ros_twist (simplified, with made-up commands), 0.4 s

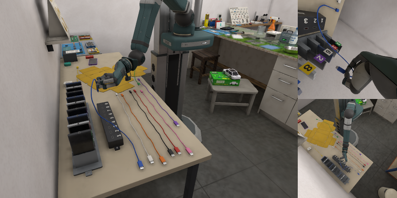R 447 -607 235, -4 -99 -16, 100 -4 0, 0, tips 16 39 107, 19 53 109, 7 45 63. Base. Camera 1127 -646 556, -80 31 -51, 36 93 0

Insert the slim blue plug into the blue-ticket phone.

twist: {linear: {x: 0.000, y: 0.000, z: 0.000}, angular: {x: 0.00, y: 0.00, z: 0.00}}
gripper: {position: 0.000}
thumb: {thumb_x: -0.004, thumb_y: -0.019, thumb_z: 0.022}
index: {index_x: -0.006, index_y: 0.016, index_z: 0.025}
middle: {middle_x: 0.000, middle_y: 0.002, middle_z: -0.007}
cmd_vel: {linear: {x: -0.242, y: 0.004}, angular: {z: -0.088}}
